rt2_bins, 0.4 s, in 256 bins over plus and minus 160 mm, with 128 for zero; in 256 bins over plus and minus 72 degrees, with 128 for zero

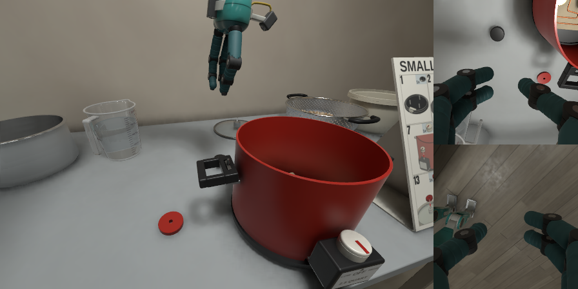R 441 -374 303, 0 0 -100, 31 -95 0, 40, tips 0 -29 146, 12 28 147, -12 28 147. L 422 309 218, -12 8 -99, -50 -87 -1, 26, tips 0 22 146, 12 -21 147, -12 -21 147. Base. Head 46 29. Camera 172 65 274, 61 63 -48, 72 -70 0

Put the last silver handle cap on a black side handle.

0 128 128 128 128 128 128 174 128 128 128 128 128 128 128 128 128 98 205 123 128 124 147 202 128 128 128 128 128 128 128 128 128 128 128 128 128 128
